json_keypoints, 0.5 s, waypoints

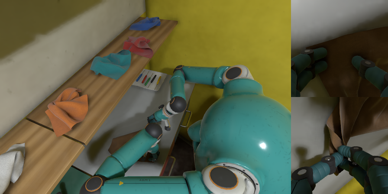R 392 -72 893, 56 1 -83, 58 70 41, 0, tips 0 -3 145, 12 6 147, -12 5 147. L 361 86 842, 21 0 -98, 98 0 21, 38, tips 0 28 145, 12 -27 147, -12 -27 147. Base. Camera 141 428 1659, 34 -61 -71, -91 -42 -7
{"right": {"points": [324.9, -72.7, 991.9, 386.6, -78.6, 888.7, 398.3, -64.5, 896.8], "thumb": [0.0, -3.3, 145.1], "index": [11.5, 5.8, 146.5], "middle": [-11.5, 4.6, 147.3]}, "left": {"points": [335.5, 86.2, 959.8, 388.9, 86.3, 848.5, 332.6, 86.2, 836.4], "thumb": [0.0, 27.9, 145.3], "index": [11.5, -27.0, 146.6], "middle": [-11.5, -26.7, 146.8]}, "base": [0.0, 0.0, 0.000]}

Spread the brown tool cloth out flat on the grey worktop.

{"right": {"points": [325.1, -72.6, 992.1, 386.8, -78.5, 888.8, 398.5, -64.4, 896.9], "thumb": [0.0, 20.7, 129.9], "index": [11.5, -13.1, 136.5], "middle": [-11.5, -16.2, 135.8]}, "left": {"points": [363.4, 87.0, 954.5, 393.8, 87.1, 834.1, 330.5, 87.0, 834.8], "thumb": [0.0, 28.0, 145.3], "index": [11.5, -32.4, 147.2], "middle": [-11.5, -31.6, 148.0]}, "base": [0.1, 0.1, 0.000]}
